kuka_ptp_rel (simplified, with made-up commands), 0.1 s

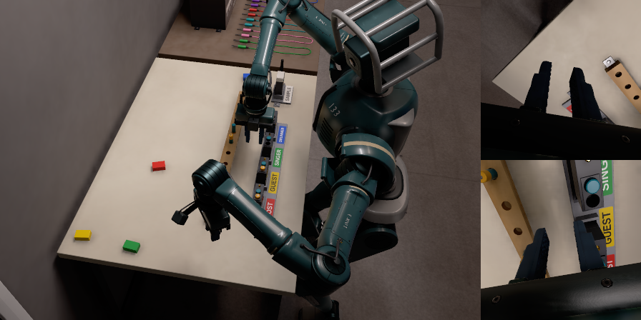R joints 126 9 -115 110 -59 65 -4, 340 10 985, -1 -1 -100, -100 -1 1, 30. L joints 111 80 -91 107 -81 107 -116, 382 409 1055, 1 0 -100, 58 -82 1, 23. Torso joints 367. Base. Camera 217 989 1995, 11 -65 -75, -98 -18 1

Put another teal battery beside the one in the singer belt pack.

R: PTP_REL {A1 -2.66, A2 -3.28, A3 -0.14, A4 -6.86, A5 -0.01, A6 1.32, A7 -2.68}
L: PTP_REL {A1 -0.04, A2 -0.02, A3 -0.03, A4 -0.08, A5 -0.02, A6 -0.04, A7 -0.06}
